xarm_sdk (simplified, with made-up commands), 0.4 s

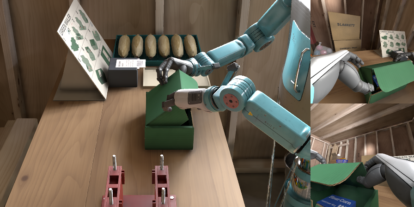R 517 -60 131, 36 85 -37, 72 0 70, 2, tips 15 40 123, 21 56 125, 5 58 124. L 474 151 165, 5 -72 -69, -100 0 -7, 69, tips 15 -5 124, 21 -89 126, 4 -89 125. Base. Camera 565 1239 772, -1 -88 -48, -100 1 0
right.set_servo_cartesian([517.5, -59.9, 130.7, 118.1, -37.7, 138.8])
right.set_gripper_position(20)
right.move_thumb(15.0, 40.0, 122.6)
right.move_index(20.6, 56.5, 124.5)
right.move_middle(4.6, 58.2, 123.9)
left.set_servo_cartesian([474.2, 151.4, 164.6, -174.6, -45.9, -93.9])
left.set_gripper_position(613)
left.move_thumb(14.7, -4.9, 124.1)
left.move_index(21.4, -89.1, 125.5)
left.move_middle(3.6, -89.2, 125.3)
base.move(0.0, 0.0, 0.0)

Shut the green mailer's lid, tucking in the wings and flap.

right.set_servo_cartesian([517.8, -60.6, 127.0, 118.7, -37.7, 138.3])
right.set_gripper_position(0)
right.move_thumb(17.2, 51.9, 118.0)
right.move_index(20.3, 46.9, 120.2)
right.move_middle(4.1, 52.9, 122.1)
left.set_servo_cartesian([474.0, 111.1, 168.6, -177.8, -40.4, -92.5])
left.set_gripper_position(611)
left.move_thumb(14.7, -4.5, 124.1)
left.move_index(21.4, -88.1, 125.5)
left.move_middle(4.6, -88.2, 125.3)
base.move(-0.1, 0.0, 0.0)
